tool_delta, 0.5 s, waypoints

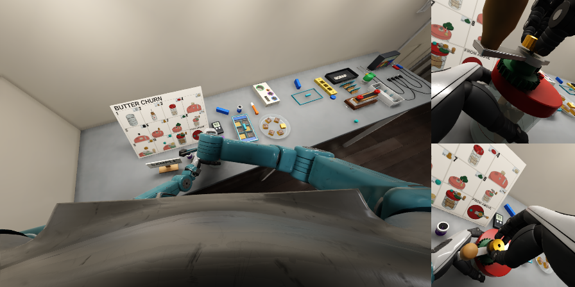R -26 547 291, -1 100 -1, 7 1 100, 20, tips 14 28 124, 24 62 126, 6 63 125. L -7 664 314, 87 37 34, 36 0 -93, 96, tips 15 13 122, 21 -102 125, 4 -98 126. Base. Head -3 61. Camera 742, 0 87 49, 100 0 0

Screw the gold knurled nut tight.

R500501499499499563502t500498500i500501500m500501500 L499501500500500500487t499483503i500514503m500511500 B500500500 E500500
